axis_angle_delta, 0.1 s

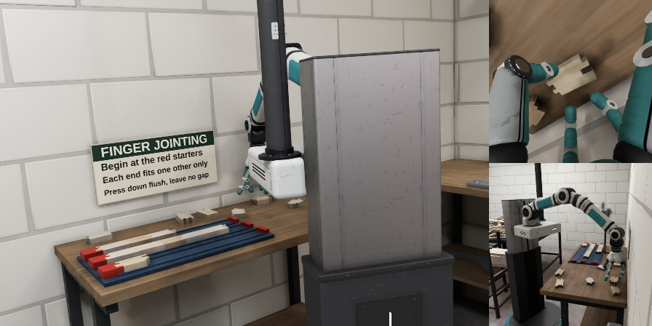R 742 78 55, 0 0 -100, 94 34 0, 60, tips 0 -38 146, 113 -37 129, 22 30 146, -22 31 146, -112 -37 130. Base. Camera -995 413 439, 98 -16 -15, -17 -98 -7

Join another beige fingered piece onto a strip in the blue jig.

position: 0.0 0.0 -0.3; rotation: 0.06 -0.01 -1.00 2.9; gripper: 6.0; thumb: 0.0 0.0 0.0; index: -0.1 0.0 0.1; middle: 0.0 0.0 0.0; ring: 0.0 0.0 0.0; little: -0.1 0.0 0.0
base: 0.0 0.0 0.0
